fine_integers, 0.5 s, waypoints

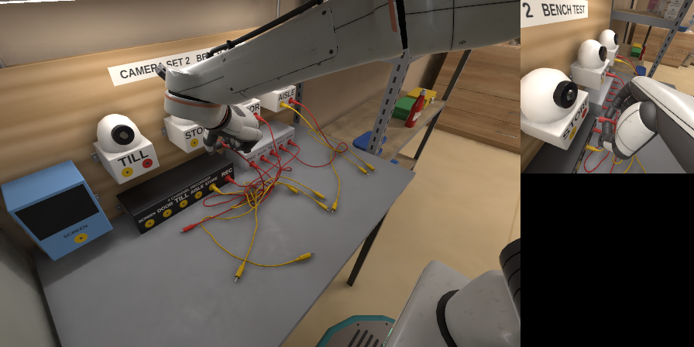R 712 74 984, 45 0 -89, 1 -100 0, 0, tips 24 52 154, 26 78 156, 9 64 89, -14 62 79, -31 59 72. Base. Camera 240 401 1344, 55 -55 -63, -71 -71 0
71212,7399,98357,30532,137,7326,0,2378,5241,15400,2625,7814,15616,923,6442,8907,-1416,6152,7917,-3112,5934,7196,0,0,0

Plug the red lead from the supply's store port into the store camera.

71709,7374,98405,30414,-152,7473,46,2888,6845,14500,2853,6424,14822,923,6542,8608,-1516,6252,7617,-3112,6034,6996,32,-45,-4
